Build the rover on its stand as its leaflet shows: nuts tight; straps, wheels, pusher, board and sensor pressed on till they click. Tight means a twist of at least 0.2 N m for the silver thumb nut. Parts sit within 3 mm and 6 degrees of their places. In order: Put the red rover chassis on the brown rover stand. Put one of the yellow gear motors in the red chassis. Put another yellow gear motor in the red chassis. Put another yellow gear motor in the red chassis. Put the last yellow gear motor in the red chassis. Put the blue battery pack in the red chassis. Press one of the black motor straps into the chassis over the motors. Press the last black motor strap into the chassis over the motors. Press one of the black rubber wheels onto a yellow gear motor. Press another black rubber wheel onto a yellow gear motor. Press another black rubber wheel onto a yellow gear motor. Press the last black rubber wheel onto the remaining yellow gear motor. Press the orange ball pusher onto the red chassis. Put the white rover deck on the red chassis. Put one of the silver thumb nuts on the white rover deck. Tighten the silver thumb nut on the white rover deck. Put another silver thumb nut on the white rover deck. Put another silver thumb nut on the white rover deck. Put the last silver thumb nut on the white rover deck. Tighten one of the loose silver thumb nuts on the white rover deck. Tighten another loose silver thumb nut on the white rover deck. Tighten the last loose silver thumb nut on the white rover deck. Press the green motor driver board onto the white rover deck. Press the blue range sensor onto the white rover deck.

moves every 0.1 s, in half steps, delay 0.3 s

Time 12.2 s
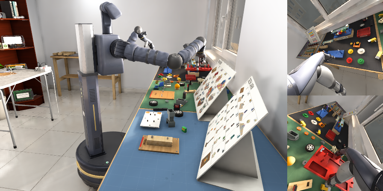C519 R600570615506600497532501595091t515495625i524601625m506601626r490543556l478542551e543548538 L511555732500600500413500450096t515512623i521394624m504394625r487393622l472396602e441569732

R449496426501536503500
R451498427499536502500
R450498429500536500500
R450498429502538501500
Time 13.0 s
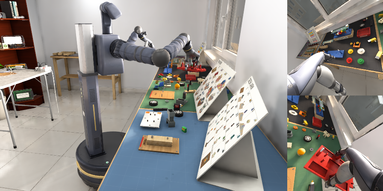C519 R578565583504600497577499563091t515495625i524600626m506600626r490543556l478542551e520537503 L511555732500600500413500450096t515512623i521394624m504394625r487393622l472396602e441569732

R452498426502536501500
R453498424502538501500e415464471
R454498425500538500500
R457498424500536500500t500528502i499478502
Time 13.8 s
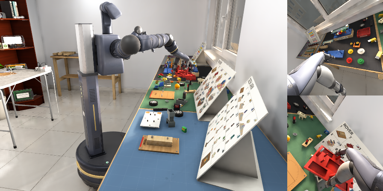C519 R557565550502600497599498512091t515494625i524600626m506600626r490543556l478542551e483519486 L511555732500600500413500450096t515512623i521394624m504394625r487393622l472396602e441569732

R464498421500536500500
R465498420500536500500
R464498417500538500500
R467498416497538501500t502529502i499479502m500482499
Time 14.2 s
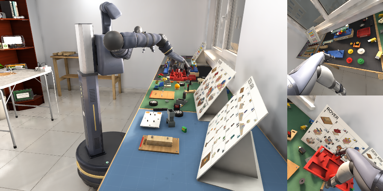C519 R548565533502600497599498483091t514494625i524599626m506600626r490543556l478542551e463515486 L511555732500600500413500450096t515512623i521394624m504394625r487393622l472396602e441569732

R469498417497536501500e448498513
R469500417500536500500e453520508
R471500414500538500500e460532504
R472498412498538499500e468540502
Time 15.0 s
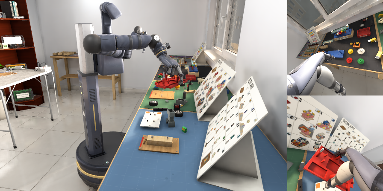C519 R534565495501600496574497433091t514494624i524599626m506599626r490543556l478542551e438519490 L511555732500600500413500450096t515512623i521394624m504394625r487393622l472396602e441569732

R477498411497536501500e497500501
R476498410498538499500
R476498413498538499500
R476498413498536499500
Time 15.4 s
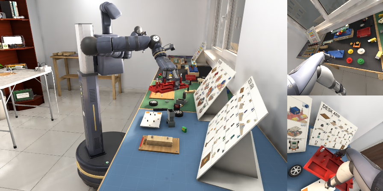C519 R528565474499600496549497413091t515493625i524599626m506599626r490543556l478542551e435521491 L511555732500600500413500450096t515512623i521394624m504394625r487393622l472396602e441569732

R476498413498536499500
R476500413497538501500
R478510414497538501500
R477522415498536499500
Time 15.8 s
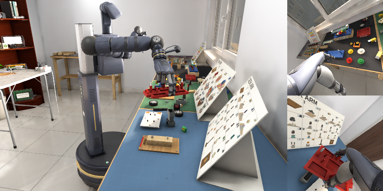C519 R523565456499600496526497404091t515493625i524599626m506599626r490543556l478542551e436521491 L511555732500600500413500450096t515512623i521394624m504394625r487393622l472396602e441569732

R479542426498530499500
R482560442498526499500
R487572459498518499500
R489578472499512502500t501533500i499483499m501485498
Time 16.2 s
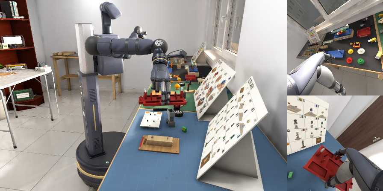C519 R517571436498600496496496400091t515493625i524599626m505599626r490543556l478542551e442521488 L511555732500600500413500450096t515512623i521394624m504394625r487393622l472396602e441569732

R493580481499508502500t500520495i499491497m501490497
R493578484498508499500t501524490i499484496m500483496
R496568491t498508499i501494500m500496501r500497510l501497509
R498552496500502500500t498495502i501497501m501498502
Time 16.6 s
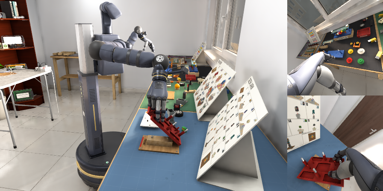C519 R515585429497600496486496401038t517526627i523577627m506581625r490543556l478542551e445526487 L511555732500600500413500450096t515512623i521394624m504394625r487393622l472396602e441569732

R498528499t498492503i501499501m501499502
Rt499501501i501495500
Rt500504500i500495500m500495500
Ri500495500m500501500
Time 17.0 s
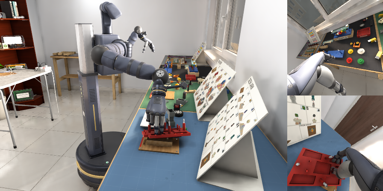C519 R514599427498600496483495402021t515535624i523568626m507573625r490540565l479539559e447531486 L511555732500600500413500450096t515512623i521394624m504394625r487393622l472396602e441569732

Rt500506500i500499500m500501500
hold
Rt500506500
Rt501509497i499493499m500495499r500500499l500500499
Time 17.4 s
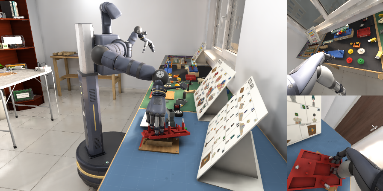C519 R514599427498600496483495402016t515536625i524563626m507571625r490540566l479539560e447531486 L511555732500600500413500450096t515512623i521394624m504394625r487393622l472396602e441569732

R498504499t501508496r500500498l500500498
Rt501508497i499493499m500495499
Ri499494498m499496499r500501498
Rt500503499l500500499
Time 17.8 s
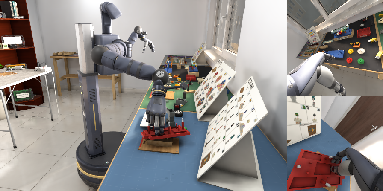C519 R514598427498600496483495402009t515542625i524563626m507570625r490540565l479539559e447531486 L511555732500600500413500450096t515512623i521394624m504394625r487393622l472396602e441569732

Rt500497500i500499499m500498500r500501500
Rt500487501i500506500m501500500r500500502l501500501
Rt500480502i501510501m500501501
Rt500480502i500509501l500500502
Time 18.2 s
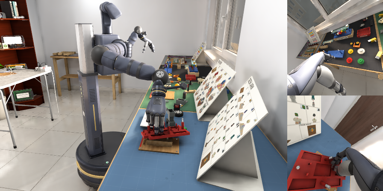C519 R514599427498600496483495402001t515546623i523558625m506567625r490541563l478539557e447531486 L511555732500600500413500450096t515512623i521394624m504394625r487393622l472396602e441569732

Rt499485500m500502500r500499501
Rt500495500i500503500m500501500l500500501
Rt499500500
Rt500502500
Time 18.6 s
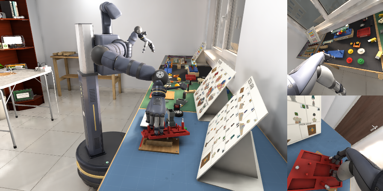C519 R514599427498600496483495402026t515527625i523567625m506568626r490541565l479539559e447531486 L511555732500600500413500450096t515512623i521394624m504394625r487393622l472396602e441569732

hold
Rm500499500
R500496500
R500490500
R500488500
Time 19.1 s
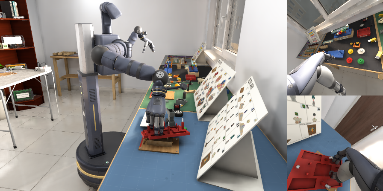C519 R514599427498600496483495402029t515525624i523568625m506569626r490540566l479539560e447531486 L511555732500600500413500450096t515512623i521394624m504394625r487393622l472396602e441569732

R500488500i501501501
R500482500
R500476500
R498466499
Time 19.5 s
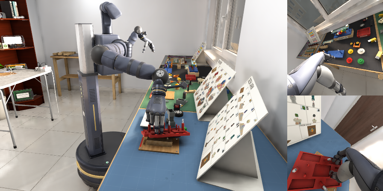C519 R514597427498600496483495402028t515525624i523568625m506568625r490540566l479539560e447531486 L511555732500600500413500450096t515512623i521394624m504394625r487393622l472396602e441569732

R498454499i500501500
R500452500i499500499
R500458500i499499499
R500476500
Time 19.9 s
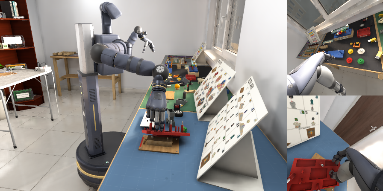C519 R514592427498600496483495402029t515525624i524569626m506568626r490540566l479539560e446529486 L511555732500600500413500450096t515512623i521394624m504394625r487393622l472396602e441569732

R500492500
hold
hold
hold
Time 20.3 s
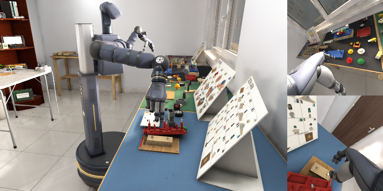C519 R514584427498600496483495402028t515525624i523568625m506568626r490540566l479539560e446525487 L511555732500600500413500450096t515512623i521394624m504394625r487393622l472396602e441569732

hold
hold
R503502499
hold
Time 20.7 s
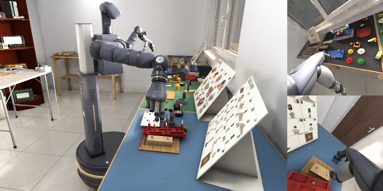C519 R514583427498600496483495402028t515525624i523568625m506568626r490540566l479539560e446525487 L511555732500600500413500450096t515512623i521394624m504394625r487393622l472396602e441569732

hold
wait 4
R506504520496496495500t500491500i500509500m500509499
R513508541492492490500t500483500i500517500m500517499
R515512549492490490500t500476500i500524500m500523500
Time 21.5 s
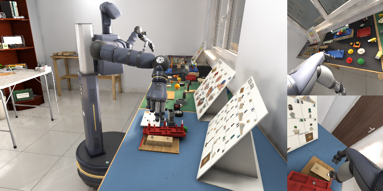C519 R515584427498600496483495402028t515525624i523568625m506568626r490540566l479539560e446525487 L511555732500600500413500450096t515512623i521394624m504394625r487393622l472396602e441569732

R513516548493490489500t500474500i500526500m500526500
R514522546493490489500t500479499i500520499m500521500
R513526543495490490500
R513528541495490490500
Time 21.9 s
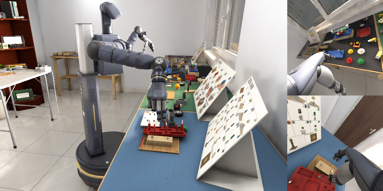C519 R517586435504599490488491401069t515505625i524589626m506588625r490540566l479539560e441527488 L511555732500600500413500450096t515512623i521394624m504394625r487393622l472396602e441569732

R512528538494492491500
R511528535495492492500
R509526531497492493500
R505516519499496494500
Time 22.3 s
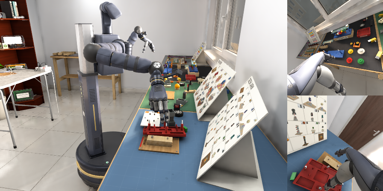C519 R520591443512598486494487401096t515489623i524605625m506605625r490540566l479539560e438529489 L511555732500600500413500450096t515512623i521394624m504394625r487393622l472396602e441569732

R501504506
hold
hold
hold
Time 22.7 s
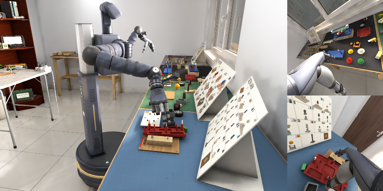C519 R523596450518597484498484401096t515489623i524605625m506605625r490540566l479539560e436532489 L511555732500600500413500450096t515512623i521394624m504394625r487393622l472396602e441569732

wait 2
R501514498e507488497
R505526496e523478493
R506532494e531472491
R506532494e526478492
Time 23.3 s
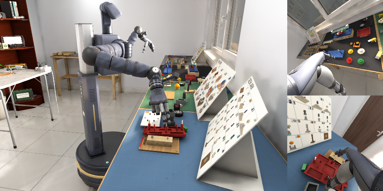C519 R523596449518597484498485401096t515489623i524605625m506605625r490540566l479539560e436532489 L511555732500600500413500450096t515512623i521394624m504394625r487393622l472396602e441569732

R506530494502500501500e523492493
R505528496
R504524498
R504520498
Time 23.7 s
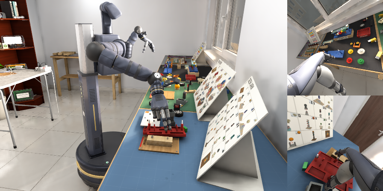C519 R524604448518597485498485401096t515489623i524605625m506605625r490540566l479539560e442527487 L511555732500600500413500450096t515512623i521394624m504394625r487393622l472396602e441569732

R502516497
R502514497
R501510498
hold
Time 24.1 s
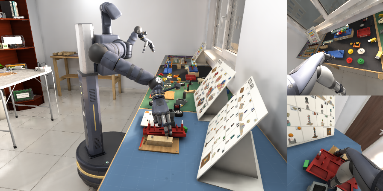C519 R525608448517597485498485401096t515489623i524605625m506605625r490540566l479539560e444529487 L511555732500600500413500450096t515512623i521394624m504394625r487393622l472396602e441569732

hold
Rm500502500
hold
Rt500504501i500493501m499500500
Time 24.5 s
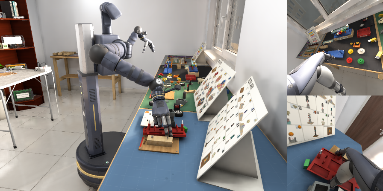C519 R525609448517597485498485401096t515488623i524605624m507604625r490540566l479539560e445530486 L511555732500600500413500450096t515512623i521394624m504394625r487393622l472396602e441569732

Ri500492501
Rt500509502i500495501m500497500
Rt500521504i499491503m500490501r500501498l500500498
Rt501534503i499483504m500483501r500500497l501500497
Rt500535501i499479503m500481500r500500497
Rt500533501i499478503m500480500r500500497l501501497
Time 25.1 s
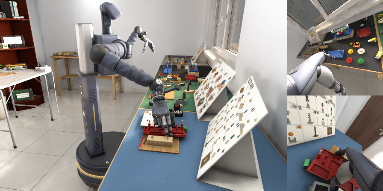C519 R525610447517597485498485401096t515492624i524602625m506603625r490540566l479539560e445530486 L511555732500600500413500450096t515512623i521394624m504394625r487393622l472396602e441569732

Rr500500497
Rr500500497l500500498
Rr500500497l500500498
hold
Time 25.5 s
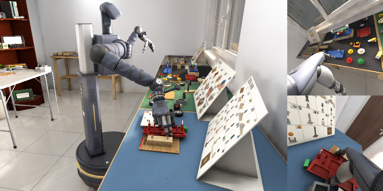C519 R525609447517597485498485401090t515497625i524602625m506602626r490540561l479540555e445530486 L511555732500600500413500450096t515512623i521394624m504394625r487393622l472396602e441569732

Rr500501497l500501498
hold
R498500499
R499494497r499501499l500501499
R499484497
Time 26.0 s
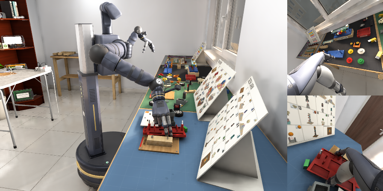C519 R525609447517597485498485401090t515497625i524602625m506602626r490541557l479541552e445530486 L511555732500600500413500450096t515512623i521394624m504394625r487393622l472396602e441569732

R499472497503498499500
R499466497506498501500r500502499
R499464494511500502500
R501462494514500499500
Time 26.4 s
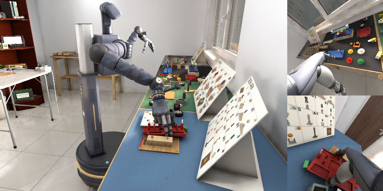C519 R525606447518597486498486401090t516496625i524602625m506602626r490542557l478542552e444528487 L511555732500600500413500450096t515512623i521394624m504394625r487393622l472396602e441569732

R501462494515500498500
R500468496514498499500
R499480497
hold
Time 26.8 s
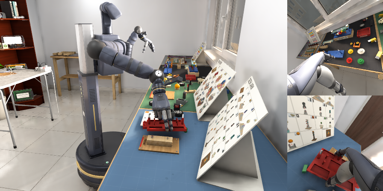C519 R525599446518598496498496400090t515496625i524602625m506602626r490543556l478542551e442524488 L511555732500600500413500450096t515512623i521394624m504394625r487393622l472396602e441569732

hold
hold
hold
R498498499
R497500498
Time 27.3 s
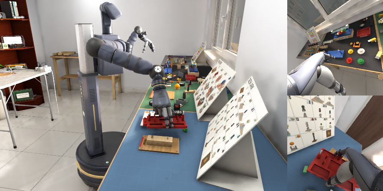C519 R525596446517598499499499400090t515496625i524602625m506602626r490543556l478542551e442523488 L511555732500600500413500450096t515512623i521394624m504394625r487393622l472396602e441569732

hold
hold
R499498502
hold
hold
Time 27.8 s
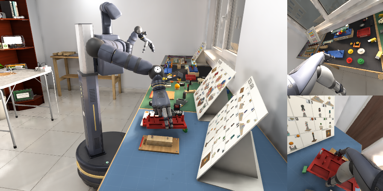C519 R525597446517598499499499400090t515496625i524602625m506602626r490543556l478542551e442523488 L511555732500600500413500450096t515512623i521394624m504394625r487393622l472396602e441569732

R500498500502502501500
hold
R500498500500500500500
hold
Rt501532501i498479503m500480500l500500499
hold
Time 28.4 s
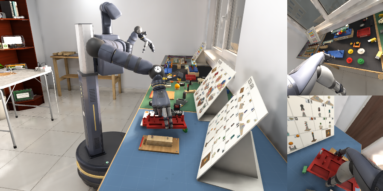C519 R525596446517599500498500400090t515496625i524602625m506602626r490543556l478542551e442522488 L511555732500600500413500450096t515512623i521394624m504394625r487393622l472396602e441569732

hold
hold
hold
R502498501
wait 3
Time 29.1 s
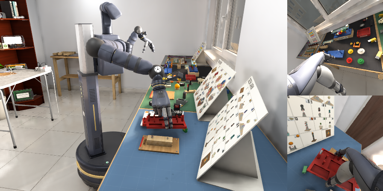C519 R525596446517599500498500400090t515496625i523601625m506602626r490543556l478542551e442522488 L511555732500600500413500450096t515512623i521394624m504394625r487393622l472396602e441569732

R492500486499504502500
R486500473497508501500
R484500465497510501500
R483500463497512501500
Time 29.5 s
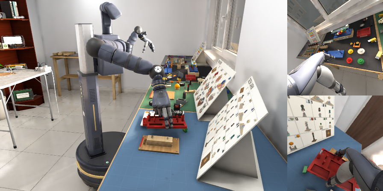C519 R525596445517599500498500400090t515496625i523601625m506602626r490543556l478542551e442523488 L511555732500600500413500450096t515512623i521394624m504394625r487393622l472396602e441569732

R483500463497512501500
R484500465497510501500
R484502465497510501500
R485504467497510501500
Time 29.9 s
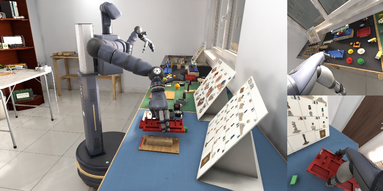C519 R521597438516599496490498401090t515496625i523601625m506602626r490543556l478542551e443523488 L511555732500600500413500450096t515512623i521394624m504394625r487393622l472396602e441569732

R489508472
R493510477500504500500
R495506485500502500500
R498502496
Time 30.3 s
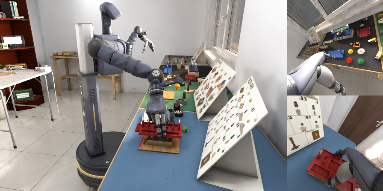C519 R518598429516599494483496402090t515496625i523601625m506602626r490543556l478542551e444524487 L511555732500600500413500450096t515512623i521394624m504394625r487393622l472396602e441569732

hold
Rt501531501i498479503
hold
hold
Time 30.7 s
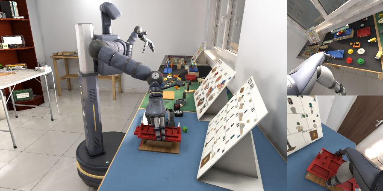C519 R517599427516599494482497402090t515496625i523601625m506602626r490543556l478542551e445525487 L511555732500600500413500450096t515512623i521394624m504394625r487393622l472396602e441569732

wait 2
R499506502
R499514502
R502516501
R500514500
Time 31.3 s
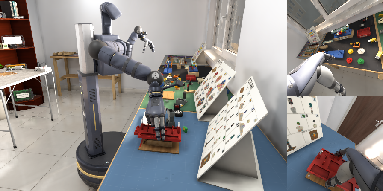C519 R517599427516599493482496402090t515495625i523601626m506601626r490543556l478542551e445525487 L511555732500600500413500450096t515512623i521394624m504394625r487393622l472396602e441569732

hold
R499502502
hold
hold
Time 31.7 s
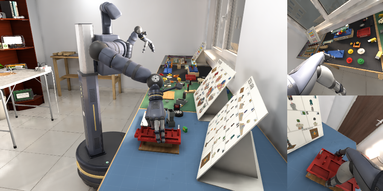C519 R517602428516599493482496402090t515495625i523600626m506601626r490543556l478542551e445526487 L511555732500600500413500450096t515512623i521394624m504394625r487393622l472396602e441569732

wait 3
Rt500516502i499490502m500491500
Rt500501500i500499500m500499500
Rt500499500i500501500m500501500
Rt500498500i500502500m500503501
R500502500t500497499i500503499m500502500
hold
Rm500499500
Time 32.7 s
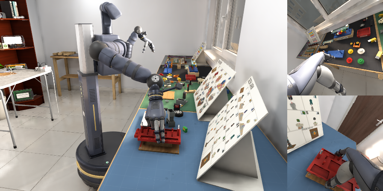C519 R517603428516599494482496402096t515492624i523604625m506604626r490543556l478542551e445526487 L511555732500600500413500450096t515512623i521394624m504394625r487393622l472396602e441569732

hold
Rt500503501
R498502499501500498500
Rt500503501
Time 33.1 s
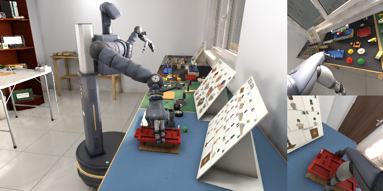C519 R517603428515599493482496402096t515488623i523604625m506605626r490543556l478542551e445526487 L511555732500600500413500450096t515512623i521394624m504394625r487393622l472396602e441569732

Rt500503501i500502499m500498500
R500502500500500500500
Rt499503500
Rt499501500i499503499
Rt499500499
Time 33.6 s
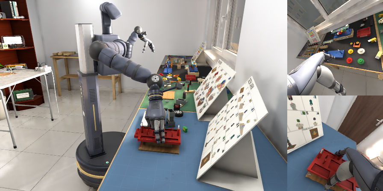C519 R517603428516598493482496402096t515490624i523604625m506605626r490543556l478542551e445526487 L511555732500600500413500450096t515512623i521394624m504394625r487393622l472396602e441569732

Rt499499499
Rt499497499m500497501
Rt499498499i501499500
Rm500496501
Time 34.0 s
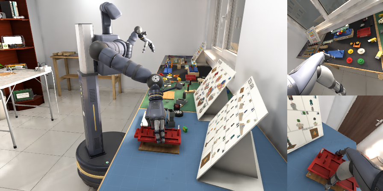C519 R517603428516598493482496402096t515489623i522606624m506605626r490543556l478542551e445526487 L511555732500600500413500450096t515512623i521394624m504394625r487393622l472396602e441569732

hold
Ri500501500
R498492499
R498476499
R500458500
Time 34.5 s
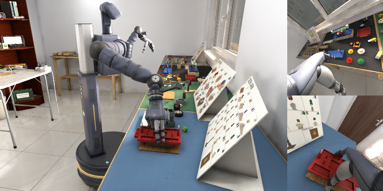C519 R517603428516599493481496402096t514485621i523604625m506604627r490543556l478542551e445526487 L511555732500600500413500450096t515512623i521394624m504394625r487393622l472396602e441569732

R500444500t500502502m500500499
R502444501t501502502m500503499r500498503l501499503 L499500502
R502454501i501501500m500504499r500499503l500499503
R502470501r500498507l501498506
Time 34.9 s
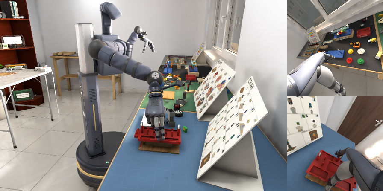C519 R517598428516598493481496402096t514486621i523605625m506602627r490543556l478542551e444524487 L511555732500600500413500450096t515512623i521394624m504394625r487393622l472396602e441569732

R500488500r500500504l500499503
Rr500500502
Rr500500502l500500502
Rm500501500
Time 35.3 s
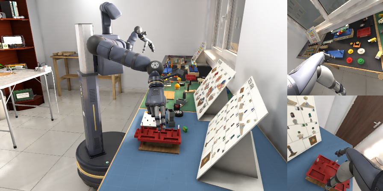C519 R517588428516598493482496402096t515488623i524605625m506605626r490541561l478540555e443520488 L511555732500600500413500450096t515512623i521394624m504394625r487393622l472396602e441569732

Rt500499500
R498500499r500500502l501500502
R497500498
L501500498
